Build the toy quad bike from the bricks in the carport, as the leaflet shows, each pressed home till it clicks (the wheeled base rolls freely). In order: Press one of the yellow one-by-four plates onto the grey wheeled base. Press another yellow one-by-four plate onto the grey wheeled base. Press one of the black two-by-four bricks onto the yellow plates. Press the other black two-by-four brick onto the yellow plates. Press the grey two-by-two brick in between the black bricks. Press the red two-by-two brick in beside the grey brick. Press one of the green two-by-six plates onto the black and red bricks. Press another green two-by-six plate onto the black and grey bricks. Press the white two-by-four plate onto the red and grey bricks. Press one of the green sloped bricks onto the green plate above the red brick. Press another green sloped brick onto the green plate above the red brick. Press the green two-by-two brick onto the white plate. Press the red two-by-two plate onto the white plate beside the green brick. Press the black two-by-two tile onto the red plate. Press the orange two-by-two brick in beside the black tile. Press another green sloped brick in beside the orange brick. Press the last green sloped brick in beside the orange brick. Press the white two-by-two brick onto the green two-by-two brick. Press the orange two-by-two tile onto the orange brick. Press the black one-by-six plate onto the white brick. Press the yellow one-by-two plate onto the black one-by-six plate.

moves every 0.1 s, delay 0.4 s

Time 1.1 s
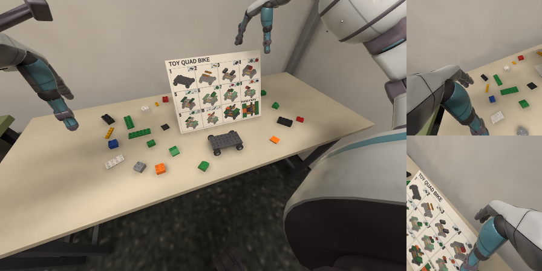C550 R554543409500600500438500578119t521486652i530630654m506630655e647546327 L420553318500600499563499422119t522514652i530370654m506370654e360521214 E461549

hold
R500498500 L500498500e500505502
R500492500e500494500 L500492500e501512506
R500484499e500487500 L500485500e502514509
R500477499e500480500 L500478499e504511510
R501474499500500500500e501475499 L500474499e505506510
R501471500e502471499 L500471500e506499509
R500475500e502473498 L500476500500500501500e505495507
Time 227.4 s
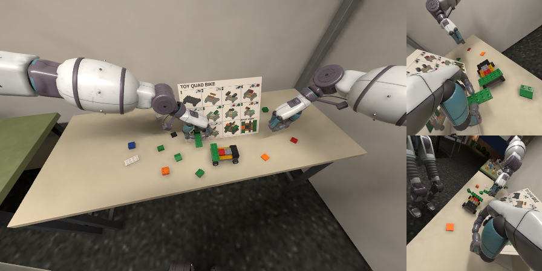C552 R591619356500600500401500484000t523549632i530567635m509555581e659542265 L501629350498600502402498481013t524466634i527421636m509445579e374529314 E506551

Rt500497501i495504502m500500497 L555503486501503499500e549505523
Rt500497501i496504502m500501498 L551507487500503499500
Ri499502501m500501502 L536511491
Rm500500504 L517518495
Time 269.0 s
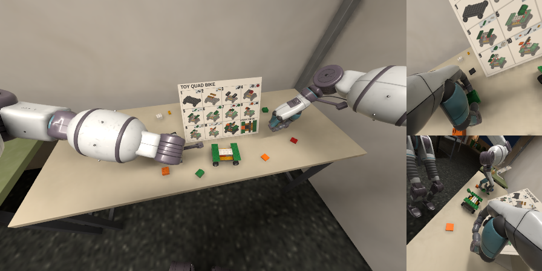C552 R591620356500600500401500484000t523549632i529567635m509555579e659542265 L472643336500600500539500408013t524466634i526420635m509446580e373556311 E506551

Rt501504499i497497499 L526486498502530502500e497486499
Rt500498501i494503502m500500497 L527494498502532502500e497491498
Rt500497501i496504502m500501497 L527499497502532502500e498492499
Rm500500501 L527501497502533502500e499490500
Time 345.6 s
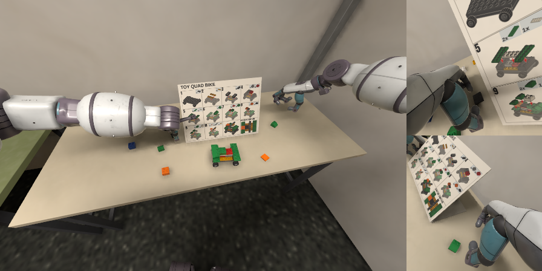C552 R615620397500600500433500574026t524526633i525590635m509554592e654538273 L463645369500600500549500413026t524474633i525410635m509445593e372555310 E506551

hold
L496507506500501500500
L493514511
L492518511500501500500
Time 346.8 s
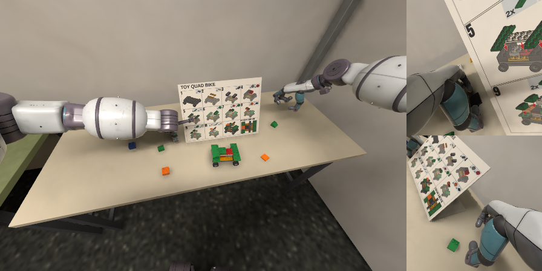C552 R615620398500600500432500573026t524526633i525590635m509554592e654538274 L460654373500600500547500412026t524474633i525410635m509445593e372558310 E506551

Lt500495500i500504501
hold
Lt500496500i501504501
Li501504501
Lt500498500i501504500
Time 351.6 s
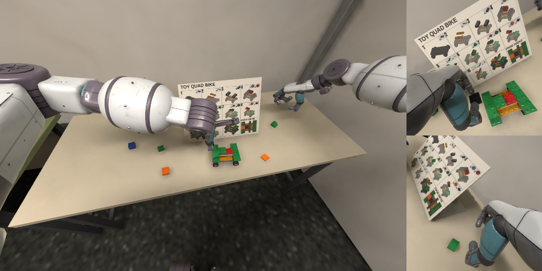C552 R615620398500600500432500573026t524526633i525590635m509554592e654538274 L513625339512598485514483402013t525466634i527420636m509444580e396551327 E506551

L502512500
hold
hold
hold
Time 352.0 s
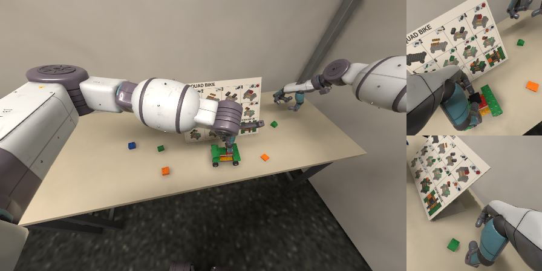C552 R615620398500600500432500573026t524526633i525590635m509554592e654538274 L532629336513597481507480402013t525466634i527420636m509444579e412555333 E506551

L500504499501499499500
L500507499502498498500
L499509500502498497500
L499508500502498497500
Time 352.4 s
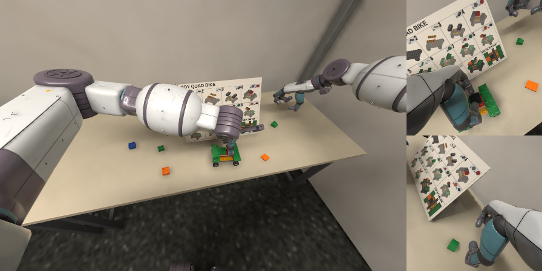C552 R615620398500600500432500573026t524526633i525590635m509554592e654538274 L533631336515597481507480402013t525466634i527420636m509444579e413557333 E506551

L499506500
hold
L499500500
hold
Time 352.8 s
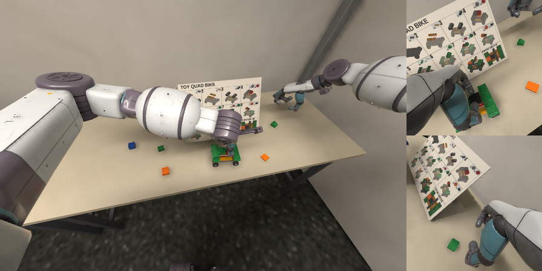C552 R615620398500600500432500573026t524526633i525590635m509554592e654538274 L533634336517597484509482402013t525466634i527420636m509444579e412559332 E506551

L498503500
L499505500
hold
L500501498
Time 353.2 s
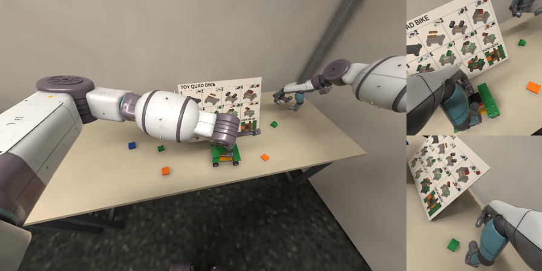C552 R615620398500600500432500573026t524526633i525590635m509554592e654538274 L533635336519597485510483402013t525466634i527420636m509444579e411561332 E506551

L500501498
L500501498
hold
L500501501
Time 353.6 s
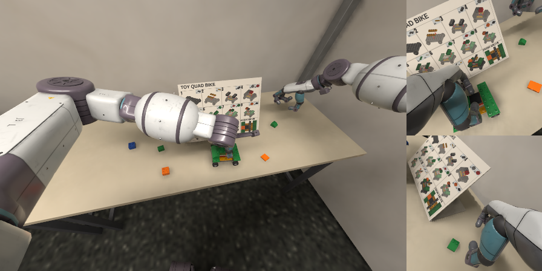C552 R615620398500600500432500573026t524526633i525590635m509554592e654538274 L532636336519597485510483402013t525466634i527421635m509444579e411562331 E506551

L500501500
L500501498
L500501498504500500500e504499501
L500501498507500501500e506499502
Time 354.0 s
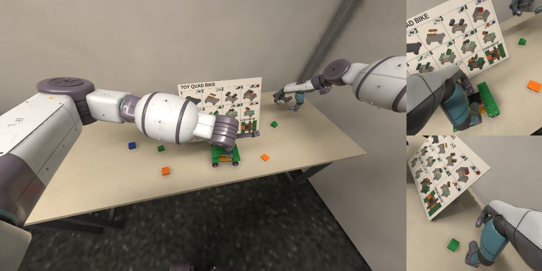C552 R615620398500600500432500573026t524526633i525590635m509554592e654538274 L532636336519597485510483402013t525466634i527421635m509444579e411562331 E506551

L501501498509500501500
L501501498508500500500
L500502498508499500500
L500502499507499500500
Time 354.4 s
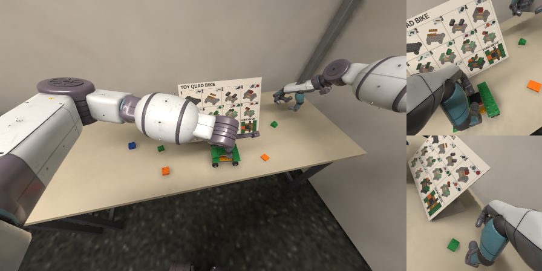C552 R615620398500600500432500573026t524526633i525590635m509554592e654538274 L532637336519597487510485402013t525466634i527421635m509444579e411562331 E506551

L500503500e505499502
L500503501e502498501
L500504501
L500505501500500501500
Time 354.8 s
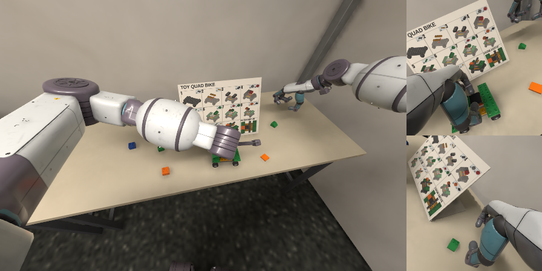C552 R615620398500600500432500573026t524526633i525590635m509554592e654538274 L532637336519598498510496401013t525466634i527421635m509444579e413563332 E506551

L499506500
hold
L500504500500500500500
L500503501
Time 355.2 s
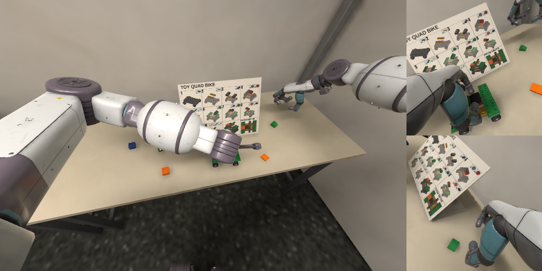C552 R615620398500600500432500573026t524526633i525590635m509554592e654538274 L532637336519598502510500401013t525466634i527421635m509444579e414563333 E506551

hold
hold
L500502500t502488496i501510496
L500501499t500496499i500504499
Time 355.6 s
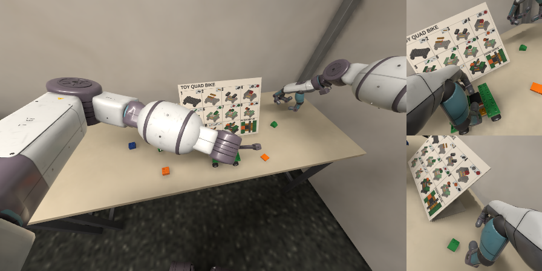C552 R615620398500600500432500573026t524526633i525590635m509554592e654538274 L532637336518598502510500400013t525466634i527421635m509444579e414563333 E506551

Lt500501500i500499500
L500501500
L500498500t500502500i500499500
L500494501501500501500t500502500i500498500
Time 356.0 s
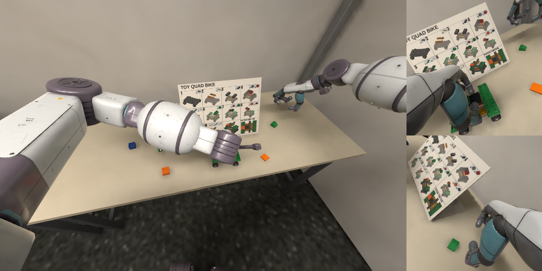C552 R615620398500600500432500573026t524526633i525590635m509554592e654538274 L532637336518598502510500400013t525466634i527421635m509444579e414563332 E506551

L500493503502501502500t500504500i499496500m500500501
L501495505503501504500t500506500i499493500m500501506
L502497506504501505500t500503500i499494500m500500507
L502498507505501506500t500501499i499496500m500500507
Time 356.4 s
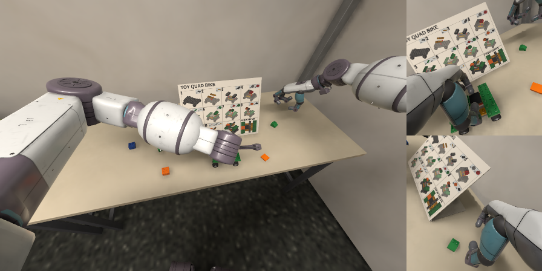C552 R615620398500600500432500573026t524526633i525590635m509554592e654538274 L532637336518598502510500400015t525467634i527420635m509444579e414563332 E506551

L501498507505501506500m500500507e513490506
L501498507505501506500m500501506
L501498507505501506500
L501498507505501507500
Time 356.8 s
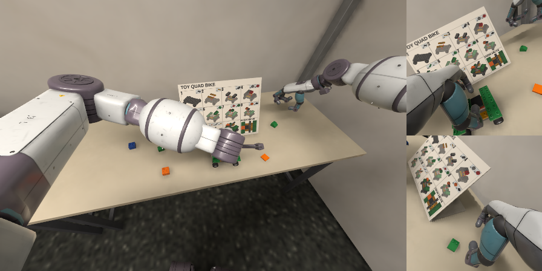C552 R615620398500600500432500573026t524526633i525590635m509554592e654538274 L532635337514599506509504400023t525473634i526413635m509445584e417561334 E506551

L501499506504501506500m500500501
L501499505503501504500
L500499503502500502500
L500499501501500501500
